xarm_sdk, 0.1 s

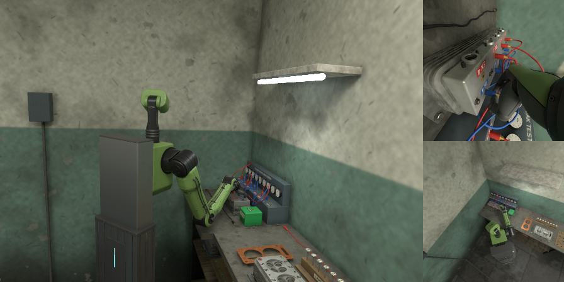R 670 -228 900, 59 -59 -55, 71 71 0, 0, tips 17 37 105, 18 59 108, 7 45 63, -10 43 56. Base. Camera -886 -889 1513, 84 51 -16, 52 -85 5
arm.set_servo_cartesian([669.9, -228.2, 899.6, -179.8, 57.0, 135.2])
arm.set_gripper_position(0)
arm.move_thumb(16.9, 37.0, 105.2)
arm.move_index(18.2, 59.0, 107.7)
arm.move_middle(6.8, 44.7, 62.7)
arm.move_ring(-10.0, 42.6, 56.4)
base.move(0.0, 0.0, 0.0)

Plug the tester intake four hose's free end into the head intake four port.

arm.set_servo_cartesian([668.9, -227.7, 901.6, -179.7, 57.0, 135.1])
arm.move_thumb(17.9, 32.0, 105.2)
arm.move_index(18.2, 61.0, 106.7)
arm.move_middle(6.8, 42.7, 70.7)
arm.move_ring(-10.0, 40.6, 64.4)
